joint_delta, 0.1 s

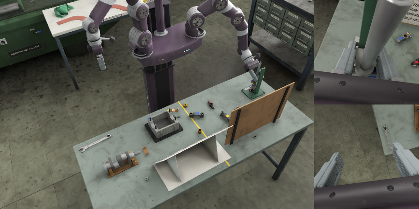R joints 79 -3 6 124 0 54 19, 111 -455 502, 0 0 -100, 99 -14 0, 94. L joints 67 55 66 47 106 55 13, 385 497 148, 86 0 -51, -1 -100 0, 40. Torso joints 919. Base. Camera 1290 -641 1364, -63 26 -73, 45 89 -7

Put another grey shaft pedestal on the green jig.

R499499499500500502501500 L498502498502496495506494 B500500500
